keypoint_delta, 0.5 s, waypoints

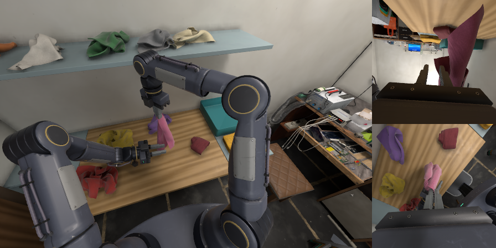R -119 408 431, 0 100 0, 81 0 -59, 2. L -120 614 391, 93 21 32, -32 0 95, 28. Base. Camera 1572, 0 73 68, 100 0 0

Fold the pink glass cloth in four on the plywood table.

R501500500503500497496500502 L509501504503501495501501494 B500500500
